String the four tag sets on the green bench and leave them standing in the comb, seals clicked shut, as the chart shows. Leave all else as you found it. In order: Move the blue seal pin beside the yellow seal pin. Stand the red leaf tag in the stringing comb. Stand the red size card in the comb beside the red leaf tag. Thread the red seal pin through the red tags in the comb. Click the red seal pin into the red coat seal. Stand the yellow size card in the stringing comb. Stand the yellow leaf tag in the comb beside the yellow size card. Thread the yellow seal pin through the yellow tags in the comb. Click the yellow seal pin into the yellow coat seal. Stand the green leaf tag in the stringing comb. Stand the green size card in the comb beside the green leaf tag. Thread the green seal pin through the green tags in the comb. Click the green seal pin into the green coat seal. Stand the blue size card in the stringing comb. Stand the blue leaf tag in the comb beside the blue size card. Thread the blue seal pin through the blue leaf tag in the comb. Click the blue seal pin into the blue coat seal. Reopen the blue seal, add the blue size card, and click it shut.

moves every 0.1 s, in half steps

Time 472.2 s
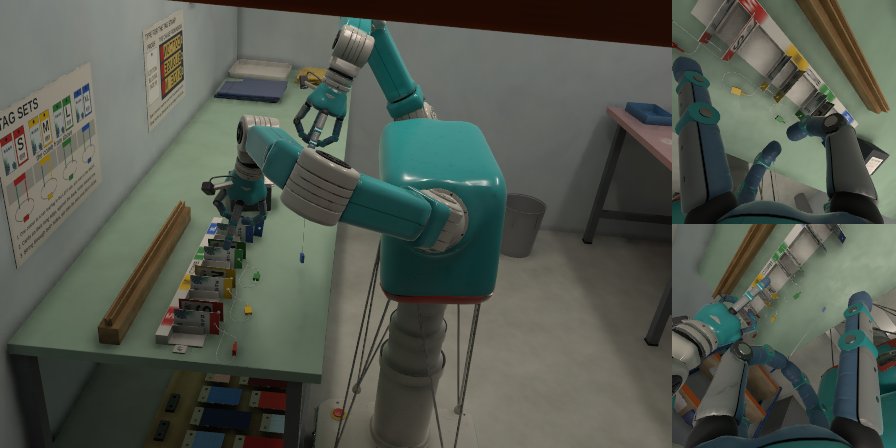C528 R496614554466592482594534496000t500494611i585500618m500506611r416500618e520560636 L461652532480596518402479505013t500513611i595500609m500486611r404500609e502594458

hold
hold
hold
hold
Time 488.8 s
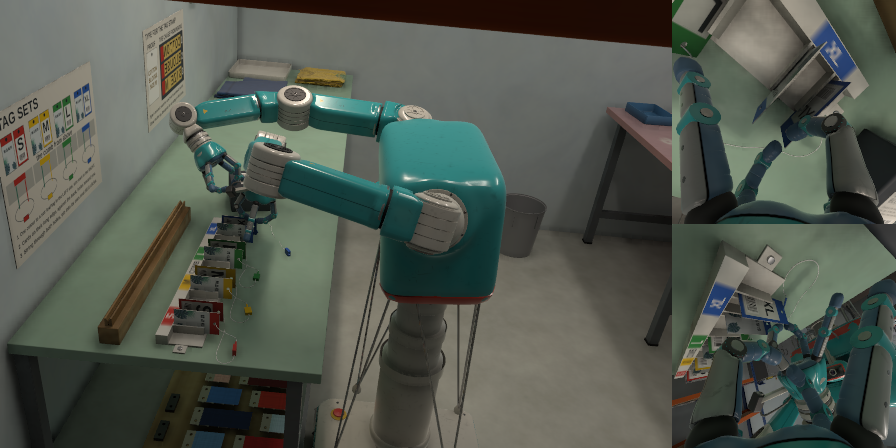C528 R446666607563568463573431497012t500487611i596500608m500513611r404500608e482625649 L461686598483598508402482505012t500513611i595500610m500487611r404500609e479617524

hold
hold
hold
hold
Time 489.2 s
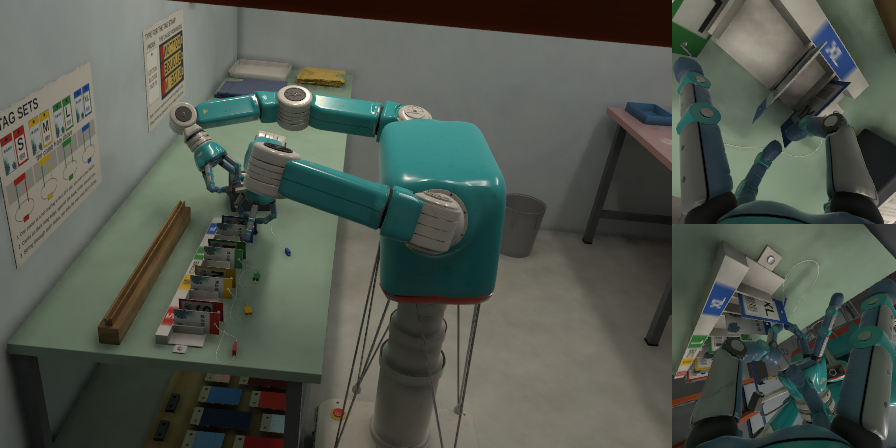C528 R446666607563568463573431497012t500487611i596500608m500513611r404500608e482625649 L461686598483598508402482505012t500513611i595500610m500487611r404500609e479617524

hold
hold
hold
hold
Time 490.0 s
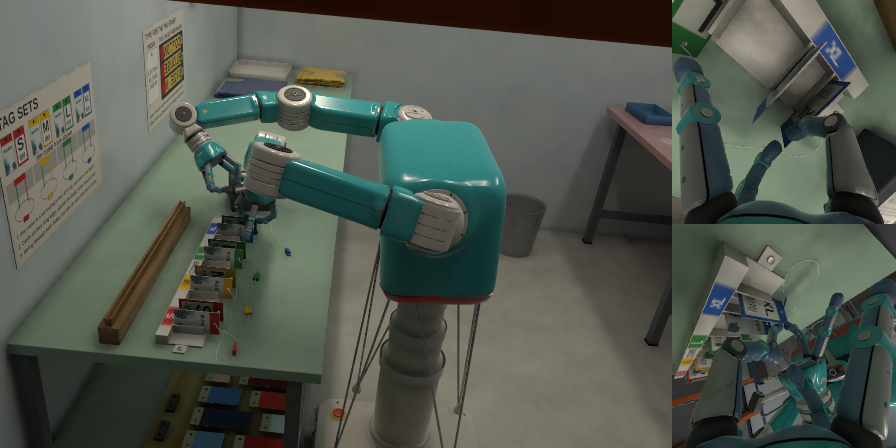C528 R446666607563568463573431497012t500487611i596500608m500513611r404500608e482625649 L461686598483598508402482505012t500513611i595500610m500487611r404500609e479617524

hold
hold
hold
hold
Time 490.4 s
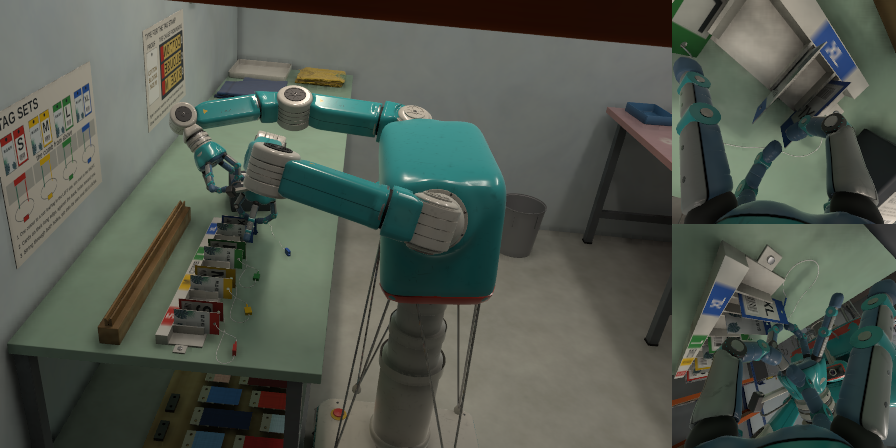C528 R446666607563568463573431497012t500487611i596500608m500513611r404500608e482625649 L461686598483598508402482505012t500513611i595500610m500487611r404500609e479617524

hold
hold
hold
hold
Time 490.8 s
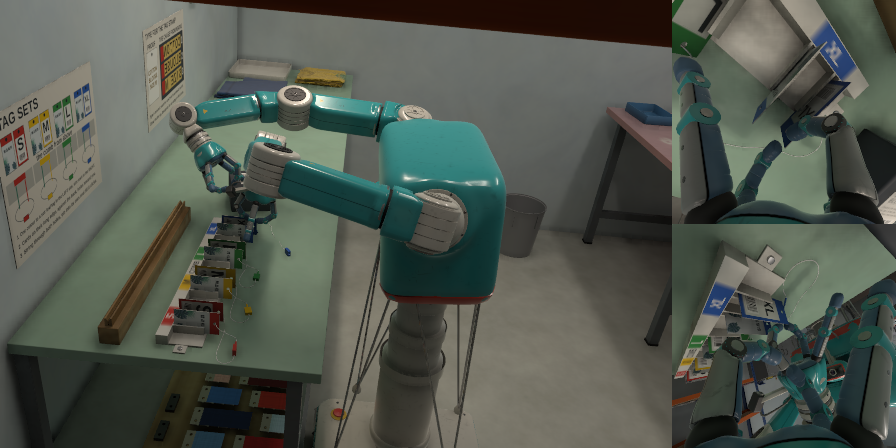C528 R446666607563568463573431497012t500487611i596500608m500513611r404500608e482625649 L461686598483598508402482505012t500513611i595500610m500487611r404500609e479617524

hold
hold
L505486496
L510472487
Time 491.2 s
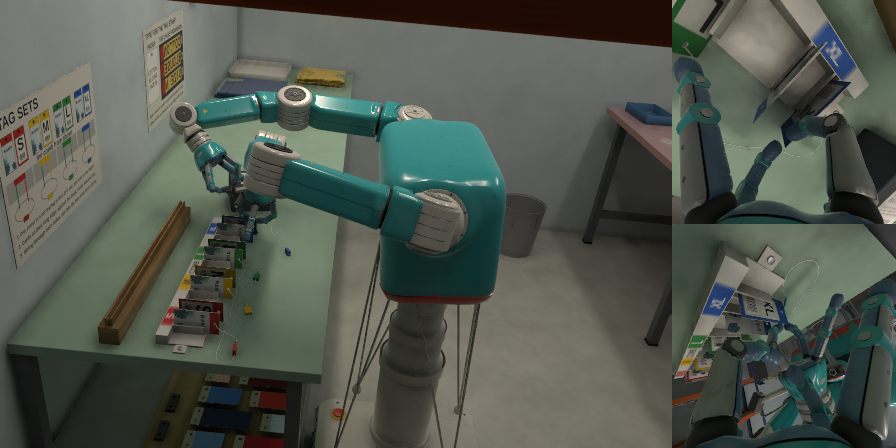C528 R446666607563568463573431497012t500487611i596500608m500513611r404500608e482625649 L461685598483598508402483505012t500513611i595500610m500487611r404500609e479617524

L510454461
R504498498501500502500t500498500m500502500 L506440432501500502500e498452429
R510506498505500511500 L500434409503500503500
R518516497509498522500 L499436394507500501500
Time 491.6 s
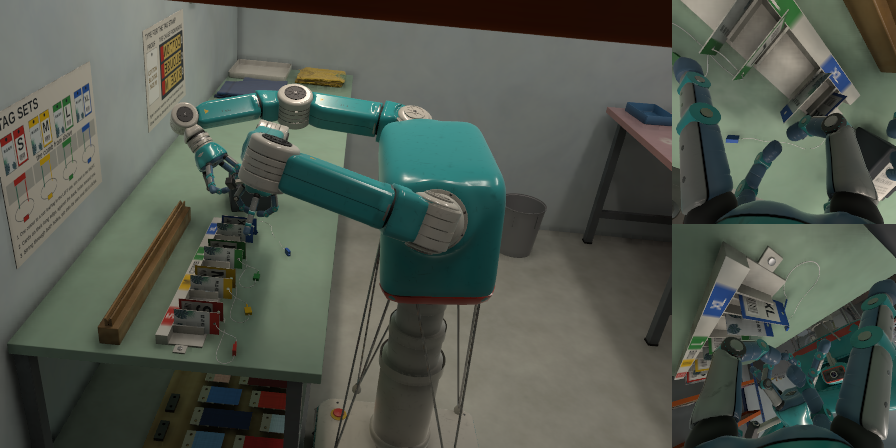C528 R447667607561571464575434496014t500486611i596500608m500514611r404500608e482624653 L462674584482598510402481505012t500513611i595500610m500487611r404500609e479608509

R528524495514496533500 L499436390507502501500
R534528494517496541500 L500436387504502500500
R538530497519494544500 L500434387504500500500
R538532497519494544500 L500436392507500501500
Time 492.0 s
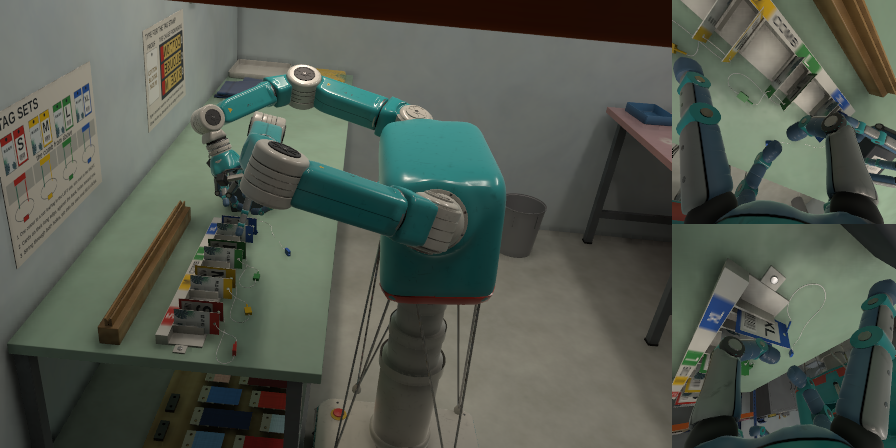C528 R452673606542587474589455492016t500485611i596500609m500515611r404500608e486613666 L462662563481597514402480505012t500513611i595500610m500487611r404500609e485602481

R536534498518494542500 L499448411
R536534498516494543500e519454514 L500464437503502501500e536488441
R537534500517494545500 L500480470
R536532498516494543500
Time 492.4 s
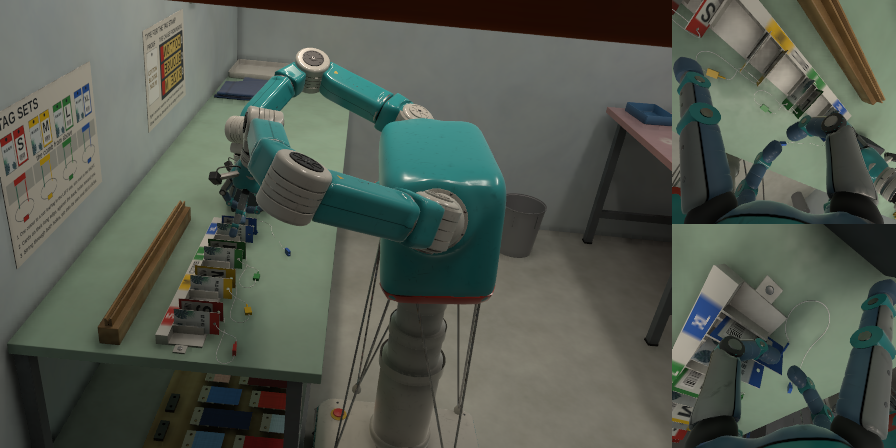C528 R460683606507599490599492493016t500485611i596500609m500515611r404500608e491603669 L462652545480596518402479505012t500513611i595500610m500487611r404500609e492599466

R527528497513494531500
R517522499509496520500
R508510499505500511500 L500498500
hold
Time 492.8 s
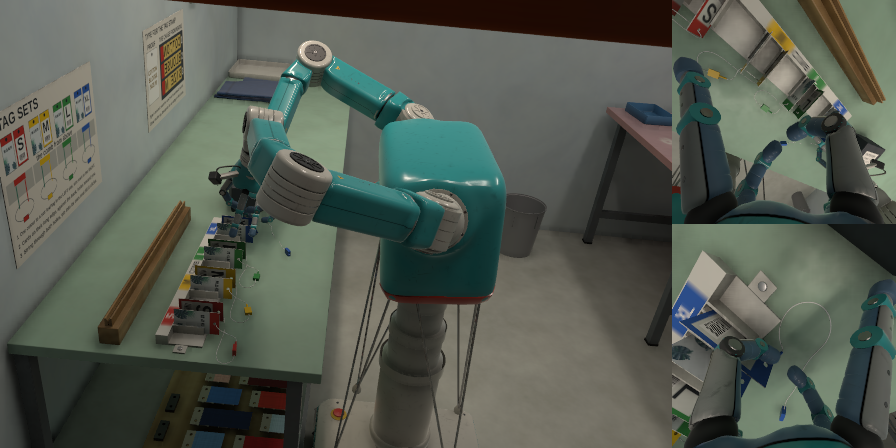C528 R464688606490599496599510495016t500485611i596500609m500515611r404500608e491599666 L461652545480596518402479505012t500513611i595500610m500487611r404500609e492599467

hold
hold
R504500498500502506500t500502499m500498499
R504504494502506514500t500504498i498500502m500495497r504500503
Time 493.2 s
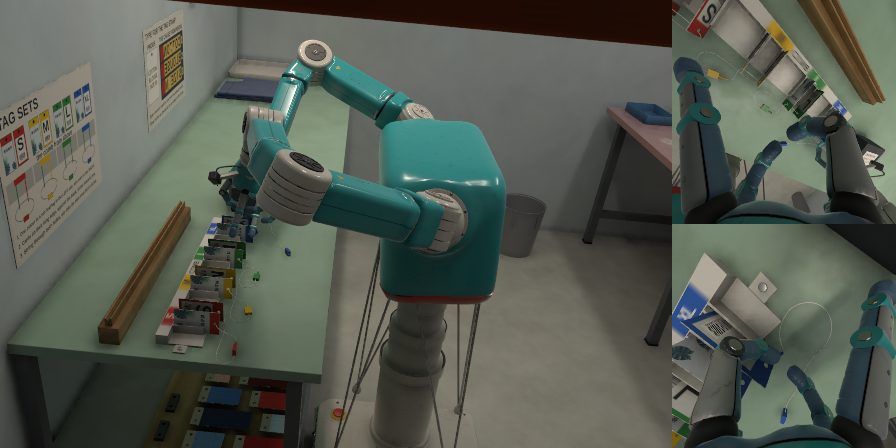C528 R464689606486599497599514494014t500486611i596500609m500514611r404500608e491599666 L461652545480596518402479505012t500513611i595500610m500487611r404500609e492599467

R505506491502512521500t500501499i499500500m500498499r500500501
R504508490502514525500t500502499i498500501m500496498r502500502
R504510490499512524500t500499501i501500499m500502502r498500498
R502512490500508520500i503500497m500502502
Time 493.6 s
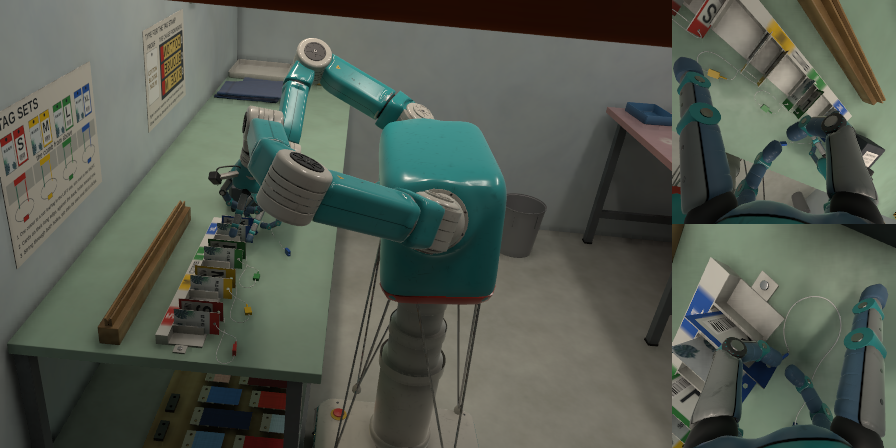C528 R464691603470595500594530485010t500488610i593500612m500512610r405500610e491596661 L461652545480596518402479505012t500513611i595500610m500487611r404500609e492599467

R498512494501506513500i503500497
R496514495i503500497r499500499e493506483
R497512497i502500498
R499506498i502500498
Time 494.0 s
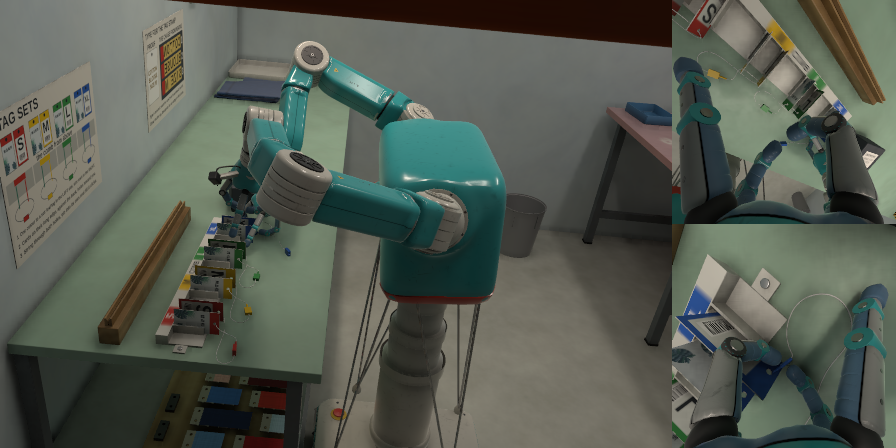C528 R463694602466594501593534483013t500487611i592500612m500513611r404500608e489598657 L461652545480596518402479505012t500513611i595500610m500487611r404500609e492599467

R500502500
Ri502500498
Ri502500498
Rt500504500i505500496m500496500
Rm500495500
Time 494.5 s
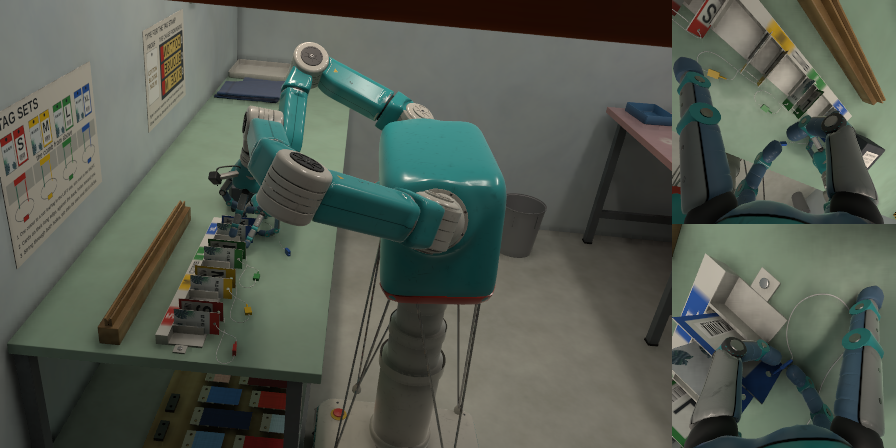C528 R463695603466594501593534483012t500488611i591500613m500513611r404500608e489598657 L461652545480596518402479505012t500513611i595500610m500487611r404500609e492599467

Rt500505500m500495500
Rt500504500i503500497m500495500
Rt500504501m500495500
Rt500505500m500495499
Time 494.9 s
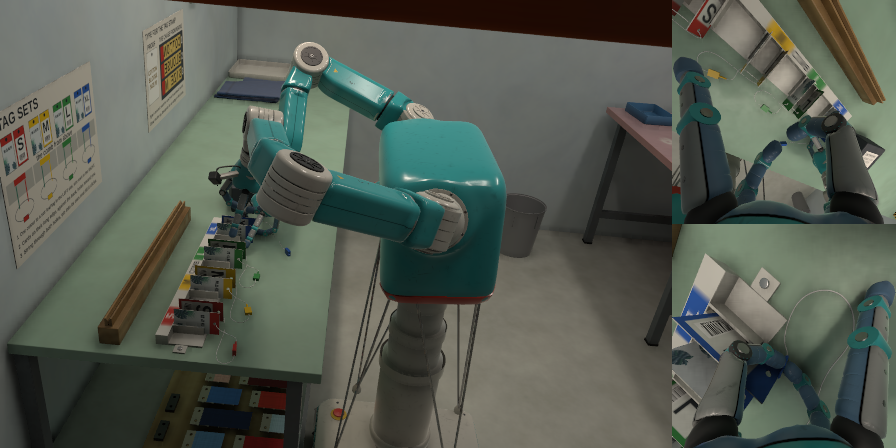C528 R463695603466594501593534483002t500493611i595500610m500508612r404500608e489598657 L461652545480596518402479505012t500513611i595500610m500487611r404500609e492599467

Rt500501499m500497498
Rt500502496i500500499m500494494r502500502
Rt500503496i497500502m500493493r504500504
R505496502t500505497i495500504m500493495r505500504
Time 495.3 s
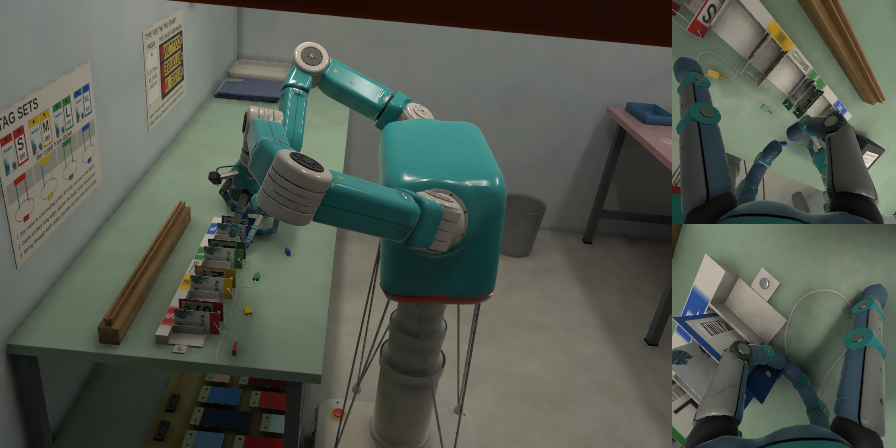C528 R463695603466594501593534483000t500493610i591500613m500506611r405500609e489598657 L461652545480596518402479505012t500513611i595500610m500487611r404500609e492599467

R509496507i496500503r505500504
R511496511500496496500i497500502r505500504
R514498513501492491500r505500504
R513500514502488484500r506500504
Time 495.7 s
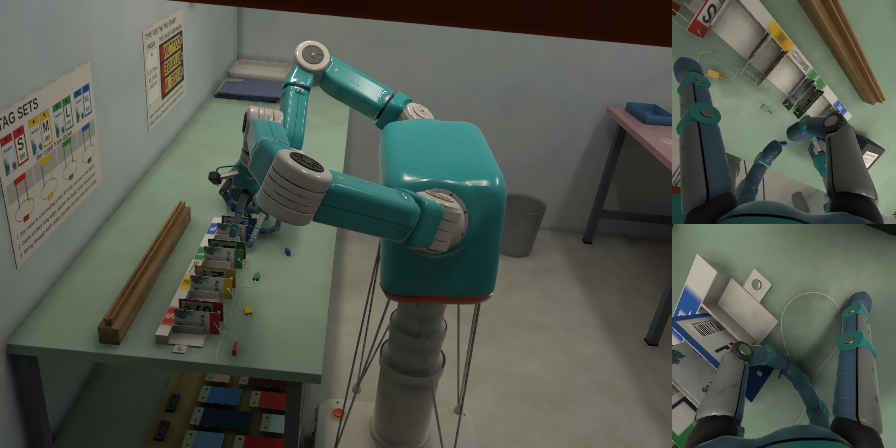C528 R465695605469595500594531486000t500494611i584500618m500507611r411500614e490598660 L461652545480596518402479505012t500513611i595500610m500487611r404500609e492599467

R510500513503484477500
R509500511502482475500i502500499r506500504
R507500512502482475500r506500503
R508500514502480475500
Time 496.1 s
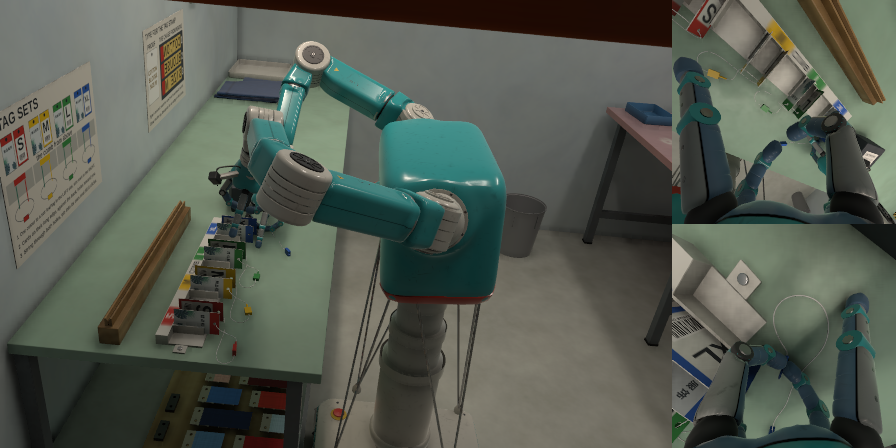C528 R467695607487599499599513499000t500494611i584500618m500507611r417500618e490599663 L461652545480596518402479505012t500513611i595500610m500487611r404500609e492599467

R509500511502482475500r505500503
R508502508501488482500r506500503
R504504505501494491500t500503498m500495497r504500502
Rt500501499m500498499r501500500
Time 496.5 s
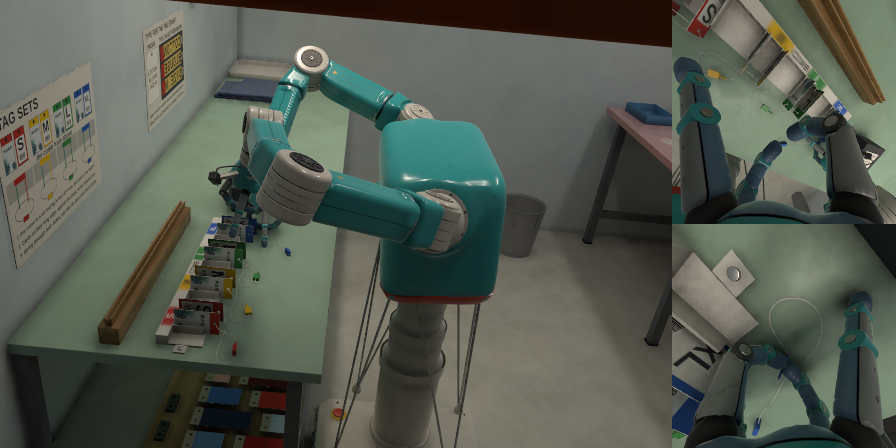C528 R468696609500600499600500508000t500494611i585500618m500507611r418500619e490603666 L461652545480596518402479505012t500513611i595500610m500487611r404500609e492599467

R503502501502498499500t500499500m500501500
Rt500498500m500502500
Rt500496500m500503500r501500501
Rt500495500m500504500
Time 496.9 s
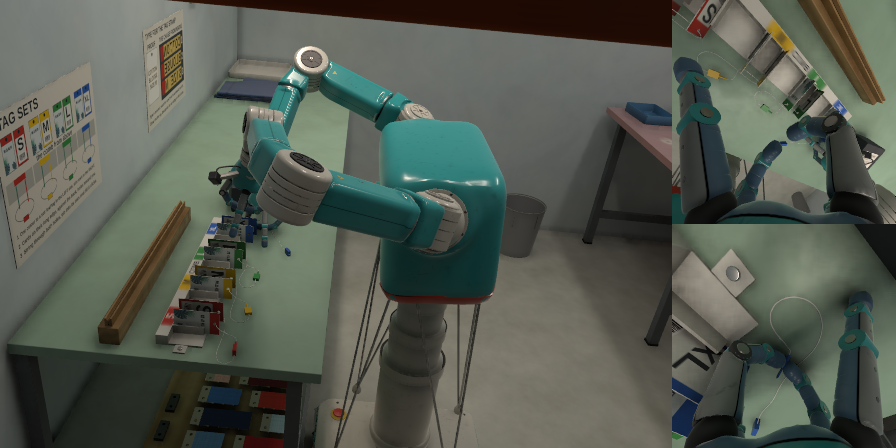C528 R468696609500600499600500509003t500492611i585500617m500509612r417500618e490603666 L461652545480596518402479505012t500513611i595500610m500487611r404500609e492599467

Rt500495500i502500499m500505499r496500498
Ri508500494m500503499r494500497
Rr493500495
Ri513500488r492500494
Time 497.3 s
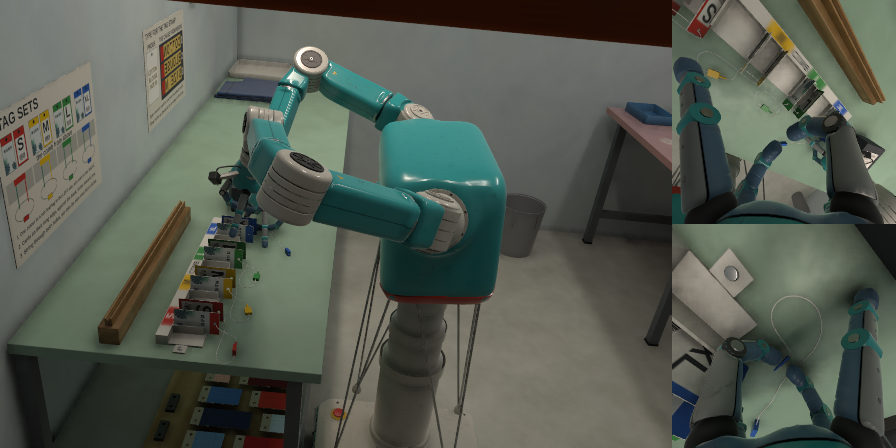C528 R468696609500600499600500509012t500487611i588500615m500513611r412500616e490603666 L461652545480596518402479505012t500513611i595500610m500487611r404500609e492599467

Ri507500494r490500491
Ri504500497r491500493
Ri502500498r494500494
Ri501500499r498500498
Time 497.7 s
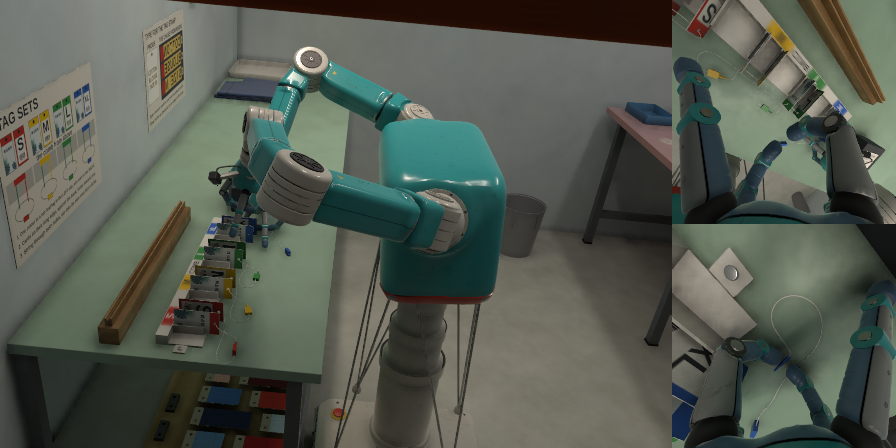C528 R468696609500600500600500509012t500487611i596500609m500513611r404500609e489603666 L461652545480596518402479505012t500513611i595500610m500487611r404500609e492599467

hold
hold
R503496501
R502496504
R500498506
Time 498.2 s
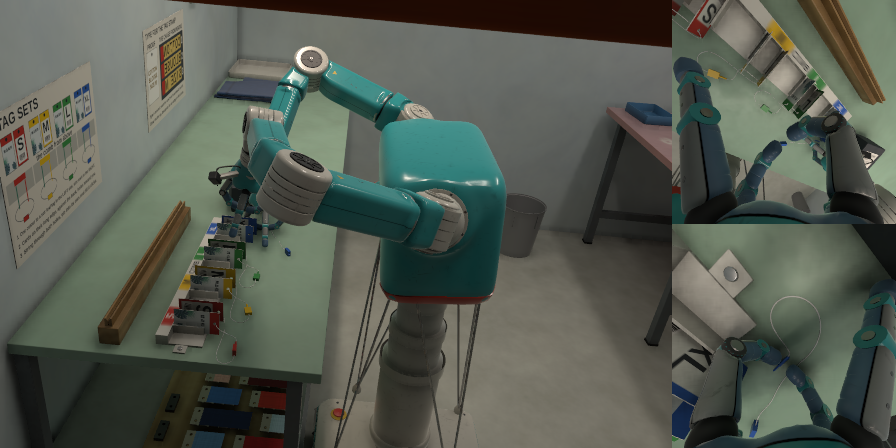C528 R468696610500600500600500509012t500487611i597500608m500513611r403500608e490603666 L461652545480596518402479505012t500513611i595500610m500487611r404500609e492599467

hold
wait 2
R503498501
R503500501
R502502499
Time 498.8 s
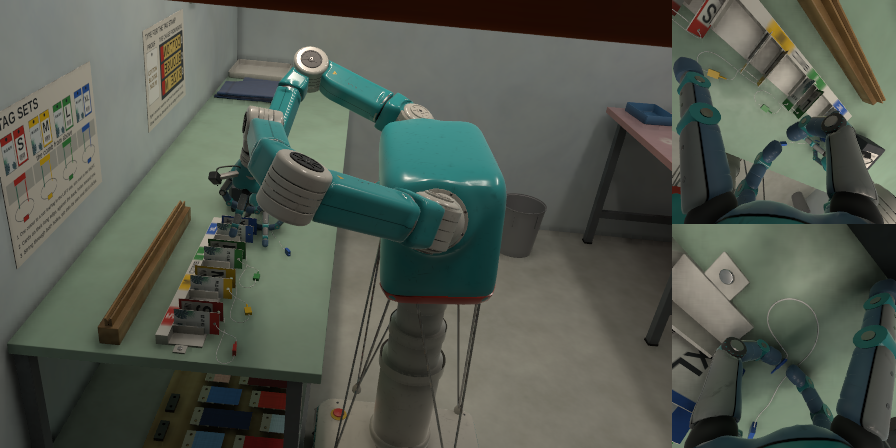C528 R468697610500600500600500509012t500487611i597500608m500513611r404500608e490603667 L461652545480596518402479505012t500513611i595500610m500487611r404500609e492599467

R502502499
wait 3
R500500500
hold
R502502499
Rt500499501m500501501
hold
hold
Rt500504501m500496501
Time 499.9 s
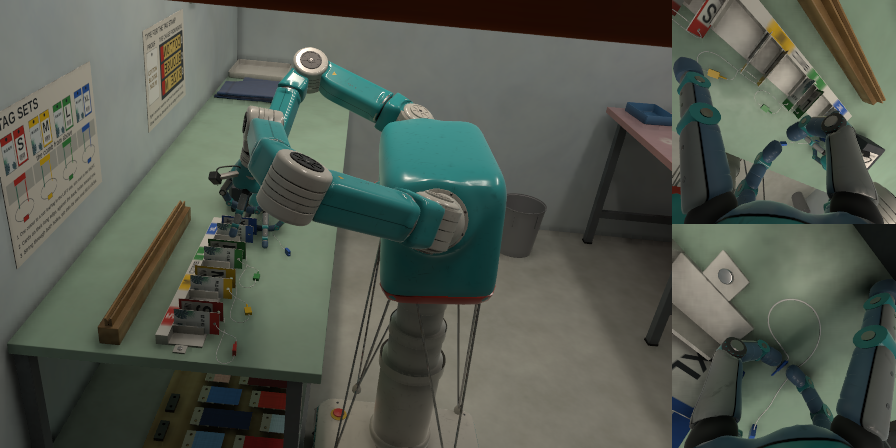C528 R468697610500600500600500509011t500488610i597500608m500513610r404500608e489604666 L461652545480596518402479505012t500513611i595500610m500487611r404500609e492599467

hold
Rt500504501m500496501
Rt500504501m500496501
Rt500504501m500496501
